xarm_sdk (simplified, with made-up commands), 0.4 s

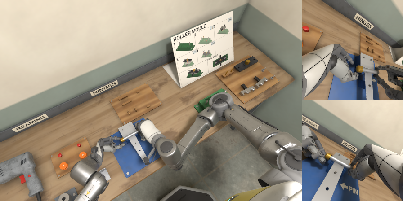R 558 24 62, 43 7 -90, 90 -7 42, 3, tips 16 37 133, 18 64 135, 7 49 67, -11 46 60. L 570 125 37, -16 -89 -42, -87 -7 48, 19, tips 15 -26 134, 17 -76 135, 7 -47 80, -11 -44 71. Camera 252 183 935, 41 -30 -86, -57 -82 2
right.set_servo_cartesian([558.1, 24.1, 61.8, 155.0, -5.5, 87.9])
right.set_gripper_position(26)
right.move_thumb(16.4, 37.2, 133.4)
right.move_index(17.9, 64.3, 135.1)
right.move_middle(7.0, 48.8, 67.3)
right.move_ring(-11.0, 46.3, 60.0)
left.set_servo_cartesian([570.0, 125.2, 37.5, 131.0, -50.2, -44.0])
left.set_gripper_position(157)
left.move_thumb(14.6, -26.5, 133.9)
left.move_index(16.6, -76.3, 135.3)
left.move_middle(6.6, -47.2, 80.1)
left.move_ring(-11.0, -43.7, 71.2)

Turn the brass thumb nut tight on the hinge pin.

right.set_servo_cartesian([558.1, 24.4, 62.1, 155.0, -5.5, 88.0])
right.set_gripper_position(0)
right.move_thumb(21.4, 69.2, 118.4)
right.move_index(22.8, 32.7, 119.4)
right.move_middle(6.9, 48.3, 67.8)
right.move_ring(-11.0, 46.3, 59.9)
left.set_servo_cartesian([569.9, 124.9, 60.5, 131.0, -50.2, -44.0])
left.set_gripper_position(163)
left.move_thumb(14.1, -25.1, 134.5)
left.move_index(16.7, -76.4, 135.5)
left.move_middle(6.5, -47.4, 80.4)
left.move_ring(-11.0, -43.7, 70.6)
